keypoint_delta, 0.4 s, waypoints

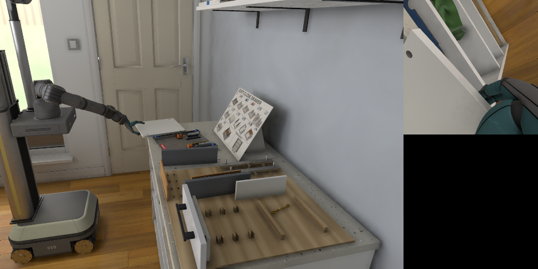R -343 603 1616, 91 2 40, -1 100 -1, 42, tips 12 19 104, 18 73 105, 3 72 105. Base. Camera 627, 1 37 93, 100 -2 0

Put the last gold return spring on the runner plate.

R462496484504521499497511496t500498500i500492500m500492499
